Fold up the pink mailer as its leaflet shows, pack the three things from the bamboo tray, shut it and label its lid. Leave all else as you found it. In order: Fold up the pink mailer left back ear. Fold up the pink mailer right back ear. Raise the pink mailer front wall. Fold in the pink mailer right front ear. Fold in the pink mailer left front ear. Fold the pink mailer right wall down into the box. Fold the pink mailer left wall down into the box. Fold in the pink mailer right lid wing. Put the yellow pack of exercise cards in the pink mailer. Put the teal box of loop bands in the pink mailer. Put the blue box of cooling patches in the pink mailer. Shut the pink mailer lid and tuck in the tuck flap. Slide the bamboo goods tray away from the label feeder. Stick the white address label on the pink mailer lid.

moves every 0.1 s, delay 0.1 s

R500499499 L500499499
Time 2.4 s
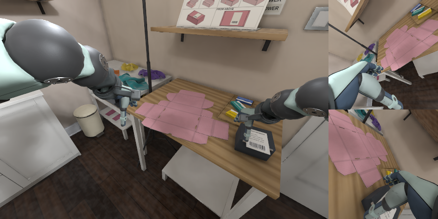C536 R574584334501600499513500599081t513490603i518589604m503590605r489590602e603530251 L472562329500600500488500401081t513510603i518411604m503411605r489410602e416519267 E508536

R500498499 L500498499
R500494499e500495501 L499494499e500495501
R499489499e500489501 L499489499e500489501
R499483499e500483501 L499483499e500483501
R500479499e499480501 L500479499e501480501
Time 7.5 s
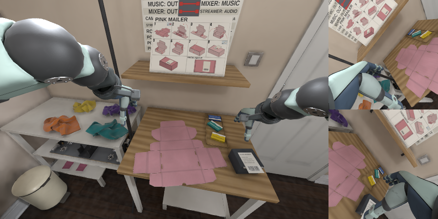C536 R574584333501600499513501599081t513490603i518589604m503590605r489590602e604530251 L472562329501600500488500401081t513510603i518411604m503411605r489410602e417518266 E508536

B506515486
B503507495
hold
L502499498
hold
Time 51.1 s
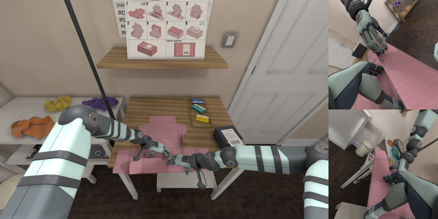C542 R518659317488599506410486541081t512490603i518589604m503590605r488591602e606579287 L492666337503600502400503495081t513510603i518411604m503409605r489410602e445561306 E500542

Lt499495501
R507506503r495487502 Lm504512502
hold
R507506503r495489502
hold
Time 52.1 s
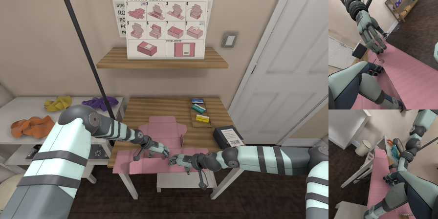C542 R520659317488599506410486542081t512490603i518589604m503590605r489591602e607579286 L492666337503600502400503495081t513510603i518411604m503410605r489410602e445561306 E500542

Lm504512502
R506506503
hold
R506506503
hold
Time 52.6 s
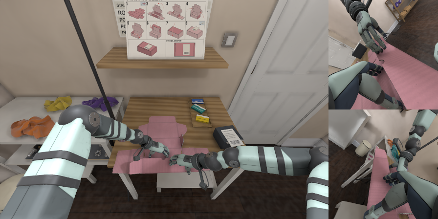C542 R520659317488599506410486542081t512490603i518589604m503590605r489591602e607579286 L492666337503600502400503495081t513510603i518411604m503410605r489410602e445561306 E500542

Rr495488502
Lm504513502
Rr495487502
hold
R505505502
R506506502
hold
R505506502r496489503
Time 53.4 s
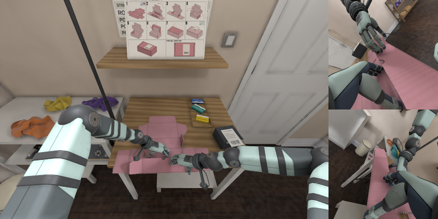C542 R521659317488599506410486542081t512490603i518589604m503590605r489589602e607579285 L493666337503600502400503495081t513510603i518411604m503410605r489410602e445561306 E500542

R506506502
hold
R506506502
hold
R506506502
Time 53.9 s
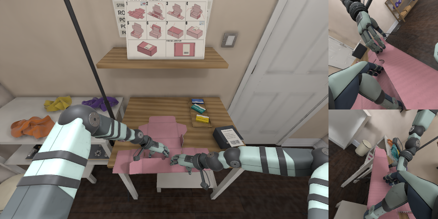C542 R522659317488599506410486542081t512490603i518589604m503590605r490590602e608579285 L493666337503600502400503495081t513510603i518411604m503410605r489410602e445561306 E500542

R506506502 Lt498495501
R506506502
R506505502
hold
R506506502
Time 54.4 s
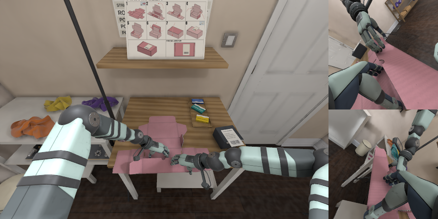C542 R522659317488599506410486542081t512490603i518589604m503590605r490590602e608579284 L493666337503600502400503495081t513510603i518411604m503410605r489410602e445561306 E500542

Lm504512503
R506506502
hold
hold
R506506501 Lm504512502
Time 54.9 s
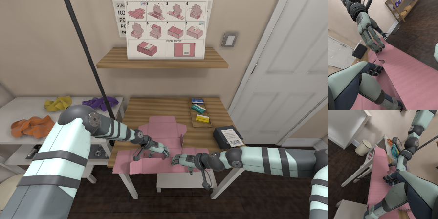C542 R523659317488599506410486542081t512490603i518589604m503590605r490590602e609579284 L493666337503600502400503495081t513509603i518411604m504410606r489410602e445561306 E500542

hold
R506506502
hold
R506506502
hold
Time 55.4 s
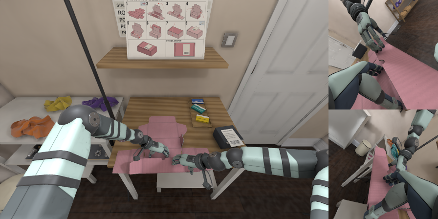C542 R524659317488599506410486542081t512490603i518589604m503590605r490590602e609579284 L493666337503600502400503495081t513509603i518411604m504411606r489410602e445561306 E500542

R506506501
R506506501 Lm503512502
hold
R506506502
hold
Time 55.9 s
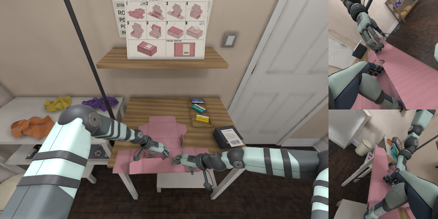C542 R524659317488599506410486542081t512490603i518589604m503590605r489590602e610578283 L493666337503600502400503495081t513509603i518411604m504411606r489410602e445561306 E500542

R506506501 Lt499496501m503511501
hold
R506506501
hold
R505506501 Lm503510502
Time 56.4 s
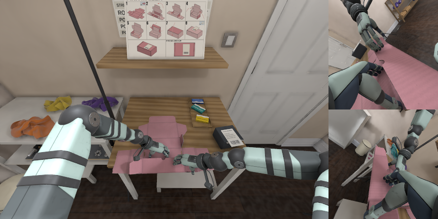C542 R525659317488599506411486542081t512490603i518589604m503590605r489590602e610578282 L493666337503600502400503495081t512510603i518411604m504411605r489410602e445561306 E500542

R505506501
hold
R505506501
R506506501
Lm503510503
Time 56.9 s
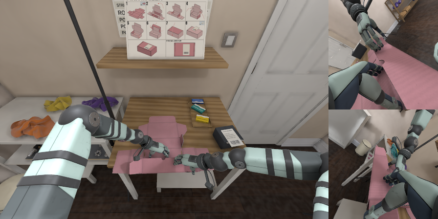C542 R526659317488599507411486542081t512490603i518589604m503590605r489590602e611578282 L493666337502600502400503495081t512510603i518411604m504411605r489410602e445561306 E500542

R505506501 Lt500496500
R505506501 Lm503509503
R506506501r496489502 Lt500497500
hold
R506506501
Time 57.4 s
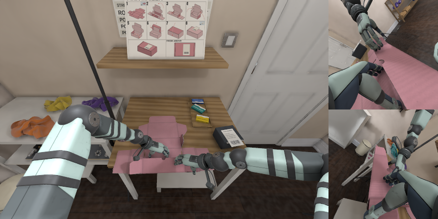C542 R527659317488599507411486543081t512490603i518589604m503590605r489590602e611578281 L492666337503600502400503495081t512509602i518411604m504410605r489410602e445561306 E500542

Lm502510502
R506505502
hold
Lm502510502
Rr497489502
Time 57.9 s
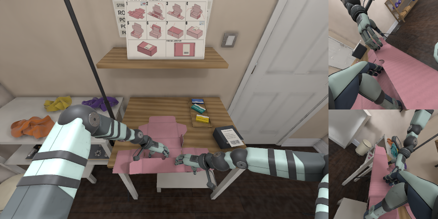C542 R528659317488599506411487543081t512490603i518589604m503590605r489590602e612578281 L492666337503600502400503495081t512509602i518411604m504410605r489410602e445561306 E500542

R503506501
Rr497489503
R504506499499502500500 Lt501497501
R505505492502502506500
R505504483505502513500
R505503477507502517500r498492502
R503502476508500517500r498498500 Lm502509502
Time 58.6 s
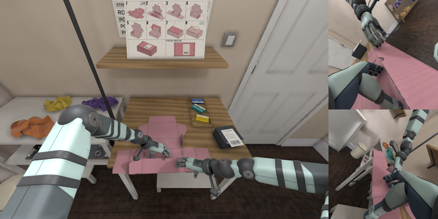C542 R528659312476596512414473543081t512490603i518589604m503590605r487581604e615581275 L492666337503600501400503495081t513510602i518411604m504411605r489410602e445561305 E500542

R504502477506497512500
R506502478503492506500r499502500 Lm502508502
R509502479500487500500r500504499
R514503483498483494500r504508498
R524508493498482490500r504508498
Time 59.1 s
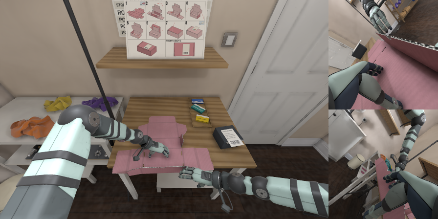C542 R531660301462591513413459529081t512490603i518589604m503590605r486583604e621585263 L492666337503600501400503495081t513510603i518411604m504411605r489410602e444561306 E500542

R533512502498482488500e500490502 Lm502507502
R538514508498482488500
R536512509498483489500
R523508506498489492500 Lm501507502
hold
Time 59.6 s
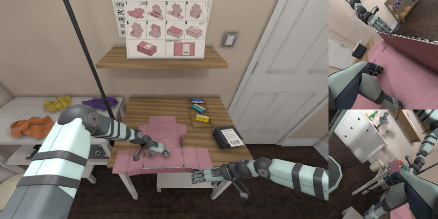C542 R550666303478598500402478500081t512490603i518589604m503590605r489590602e620579266 L492666337503600501400503495081t513510603i518411604m504411605r489410602e444561305 E500542

hold
hold
Lm502506502
hold
R499499500
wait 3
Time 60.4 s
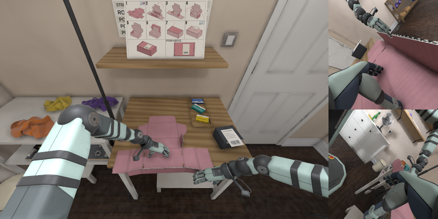C542 R550666303479598500402479500081t512490603i518589604m503590605r489590602e620579267 L492666337503600501400503495081t513509603i518411604m503411605r489410602e445561306 E500542

hold
Lm502505502
hold
hold
hold
hold
Lm501505502
hold
hold
hold
Lt502497500
Lm502504502
hold
hold
hold
Lm501505502
hold
hold
hold
R499500500
hold
hold
hold
hold
hold
Lm501506502
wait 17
Lm500506502
hold
hold
R501498505504500498500
R504495513511500493500
R506494518516500490500
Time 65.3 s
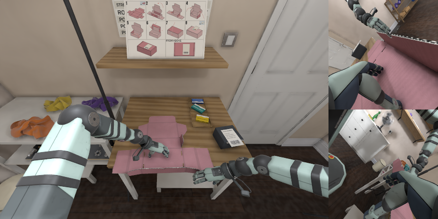C542 R550665304481598504402481499081t512490603i518589604m503590605r489590602e620578266 L492666337503600501400503496081t513509602i518411604m503410605r489410602e445561306 E500542

R506494520517499490500
R503495523511499492500
R499495530503500496500 Lm501506502
R491496533495500499500 Lt502498501
R483497531490500500500
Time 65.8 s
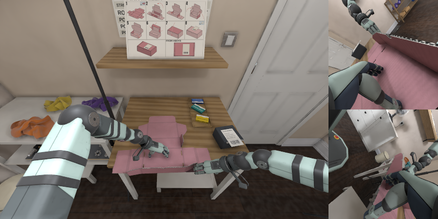C542 R552663316494597522400495495081t512490603i518589604m503590605r490590602e619575269 L492666337503600502400503496081t513509602i518411604m503410605r489410602e445561306 E500542

R475498525487500499500e473500539
R469497518485500499500r499501499 Lt502497501m502505502
R466496507486500499500
R465495498487500500500
R469497489489500500500m500502500
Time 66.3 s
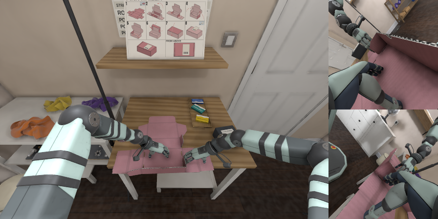C542 R538662326495600497400495496081t512490603i518588604m503589605r489590602e602575289 L492666336503600501400503496081t513509603i518411604m504411605r489410602e445561305 E500542

R474499483491500500500m500501500
R487499489498500501500r500500501 Lm501505502
R503497502507501502500i501502499
R518495511510501503500i501502499 Lm501504501
R526495512508500502500
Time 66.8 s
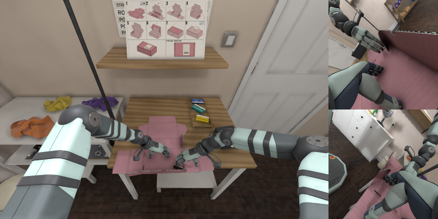C542 R532660323493600494400493498081t512490603i517589604m503590605r489591602e603575289 L492666336503600501400503496081t513509603i518411604m504411605r489410602e445561305 E500542

R529493509
R531492503502500500500 Lm501504502
R524494499i500500501e512499487 Lt501497500
R512497498
hold
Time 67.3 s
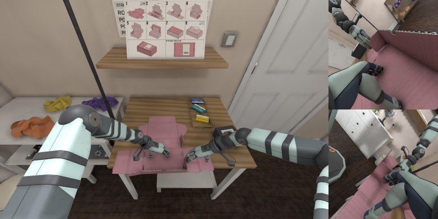C542 R545657326491600500400491497081t512490603i518590604m503590605r489590603e609573283 L492666337502600501400502496081t513509603i518411604m503410605r489410602e445561305 E500542

hold
hold
hold
hold
R500485500 L493494495m502505503
R498469500 L486479493
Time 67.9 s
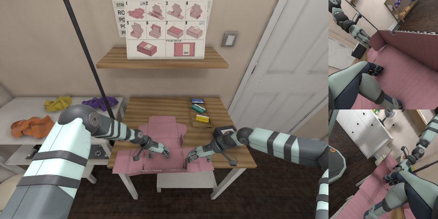C542 R546657326492600500400492497081t512490603i518590604m503590605r489590603e609573283 L492666336502600501400502496081t513508602i518411604m503410605r489410602e445561305 E500542

R491462500 L476468491t500502501m501503501
R481466500500500499500 L467467484t499504501m499498499
R466478502500500498500 L460471481m499496498
R454490505500501497500 L458474480
R448497507500501497500 L458477480m499498499
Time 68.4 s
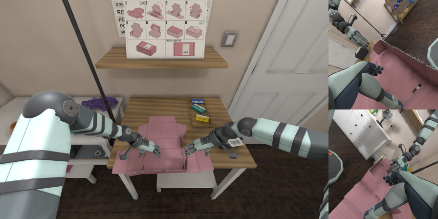C542 R538642326493600500400493497081t512490603i518590604m503590605r489590603e607565283 L478652330500600500400500495081t513510603i518411604m504412606r489410602e437546299 E500542

R448498507500502497500e467501528 L460479478
R448498506500502497500 L465486469500501496500
R450500505 L471493460500501493500
R457510504500501498500 L476500454500501491500
R468522503 L479504453500501490500
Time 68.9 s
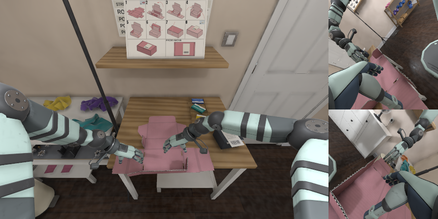C542 R512641330498600500400498500081t512490603i518590604m503590605r489590603e590564296 L460644315505600500400505496081t513510603i518411604m503410605r489410602e423535288 E500542

R483533502501500499500 L482511457500500490500
R495540501 L484519464500500491500
R501542500e492529505 L490530480
R502539499 L495538497500501498500e486540513
R502531499 L498541507
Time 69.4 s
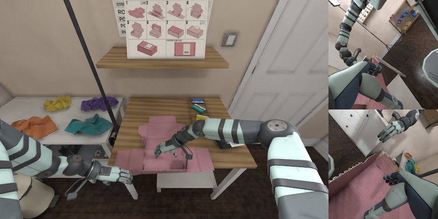C542 R504658331500600500400500500081t512490603i518590604m503590605r489590603e580574303 L452652297520598501402520496081t513510603i518411604m503410605r489410602e409544286 E500542

R501521499 L498539508
R501510499 L499524504
L500509500
hold
Rt501500500
